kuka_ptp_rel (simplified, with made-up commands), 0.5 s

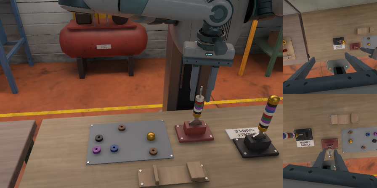R joints 115 40 -102 122 -72 83 -86, 489 -166 916, 0 0 -100, -25 -97 0, 34. L joints 122 28 -89 97 -59 102 -108, 533 112 1103, 0 0 -100, 0 -100 0, 128. Torso joints 550. Camera 1049 -417 1333, -81 10 -57, 13 99 0

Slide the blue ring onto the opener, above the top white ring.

R: PTP_REL {A1 4.79, A2 -0.08, A3 3.25, A4 -3.58, A5 6.49, A6 4.89, A7 -2.59}
L: PTP_REL {A1 0.05, A2 -0.01, A3 0.02, A4 -0.03, A5 0.04, A6 0.04, A7 0.01}
